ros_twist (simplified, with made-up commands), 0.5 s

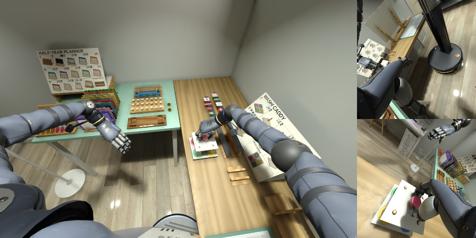R 576 -44 119, -1 0 -100, -27 96 0, 32, tips 15 24 124, 24 71 125, 6 71 125, -10 40 66, -21 39 59. L 409 408 170, 0 0 -100, 38 92 0, 96, tips 15 34 108, 21 -127 110, 4 -128 111, -12 -128 107, -30 -123 86. Base. Head 12 50. Camera 126 16 798, 63 13 -77, 21 -98 0

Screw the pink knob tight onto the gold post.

right_twist: {linear: {x: -0.001, y: 0.001, z: 0.001}, angular: {x: 0.02, y: -0.01, z: 0.14}}
right_gripper: {position: 0.026}
right_thumb: {thumb_x: -0.001, thumb_y: 0.008, thumb_z: 0.000}
right_index: {index_x: 0.001, index_y: -0.010, index_z: 0.000}
right_middle: {middle_x: 0.000, middle_y: -0.010, middle_z: 0.000}
right_ring: {ring_x: 0.000, ring_y: 0.000, ring_z: 0.002}
right_little: {little_x: 0.000, little_y: 0.000, little_z: 0.000}
left_twist: {linear: {x: 0.000, y: 0.000, z: 0.000}, angular: {x: 0.00, y: 0.00, z: 0.00}}
left_gripper: {position: 0.096}
left_thumb: {thumb_x: 0.000, thumb_y: 0.000, thumb_z: 0.000}
left_index: {index_x: 0.000, index_y: 0.000, index_z: 0.000}
left_middle: {middle_x: 0.000, middle_y: 0.000, middle_z: 0.000}
left_ring: {ring_x: 0.000, ring_y: 0.000, ring_z: 0.000}
left_little: {little_x: 0.000, little_y: 0.000, little_z: 0.000}
cmd_vel: {linear: {x: 0.000, y: 0.000}, angular: {z: 0.000}}
head: {pan: 0.00, tilt: 0.00}
